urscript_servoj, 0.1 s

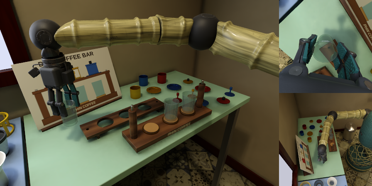R joints 103 -4 87 67 104 91 -147, 761 297 143, 0 0 -100, 62 -79 0, 54. Torso joints 459. Camera 210 367 433, 74 -50 -45, -58 -82 -3
servoj([1.8049, -0.0746, 1.5142, 1.1717, 1.8128, 1.5891, -2.5645])
rq_move(131)
set_torso([0.459])

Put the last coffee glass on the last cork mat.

servoj([1.8345, 0.0263, 1.5331, 1.2930, 1.8383, 1.6186, -2.5567])
rq_move(142)
